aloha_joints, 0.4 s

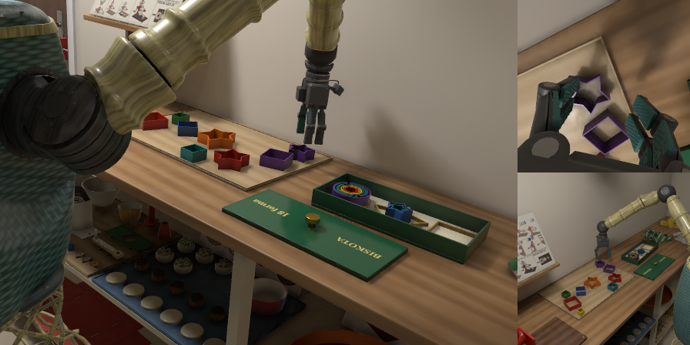R joints 138 27 16 93 -39 -55 73, 800 -338 88, 0 0 -100, -81 -59 0, 79. Torso joints 566. Base. Camera -545 -835 533, 84 40 -37, 46 -88 9
[2.406, 0.475, 0.280, 1.620, -0.678, -0.952, 1.273, 0.71, 0.566, 0.000, 0.000, 0.000]

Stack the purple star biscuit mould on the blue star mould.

[2.367, 0.456, 0.315, 1.596, -0.683, -0.940, 1.230, 0.71, 0.565, 0.000, 0.000, 0.000]
